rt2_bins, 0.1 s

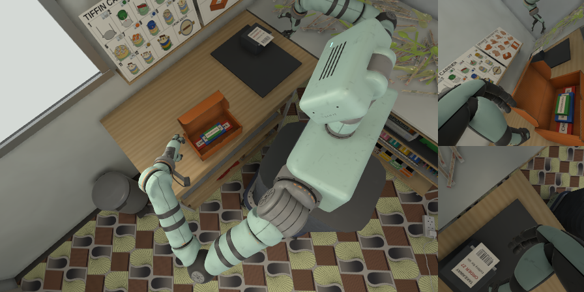R 403 -500 979, 80 -17 -57, -56 12 -82, 58, tips 13 4 104, 18 74 105, 4 74 105. L 438 215 1011, 13 -30 -95, -43 84 -33, 37, tips 12 -15 104, 18 -64 105, 3 -64 105. Base. Camera 119 337 1764, 26 -25 -93, -84 -54 -9

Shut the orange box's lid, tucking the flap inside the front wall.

0 128 128 128 128 128 128 72 128 128 128 128 128 128 128 128 128 133 121 130 133 145 142 124 128 128 128 128 128 128 128 128 128 128 128 128
